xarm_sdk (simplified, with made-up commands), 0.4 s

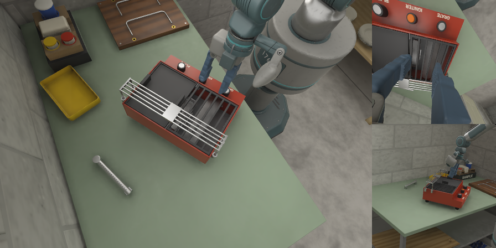R 546 105 216, 14 13 -98, -42 91 6, 50. Base. Camera 830 322 714, -25 -30 -92, -87 49 7
arm.set_servo_cartesian([546.3, 105.3, 215.6, 176.6, 10.6, -156.0])
arm.set_gripper_position(472)
base.move(0.0, 0.0, 0.0)

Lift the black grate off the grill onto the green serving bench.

arm.set_servo_cartesian([574.3, 120.1, 190.8, 176.7, 12.6, -152.5])
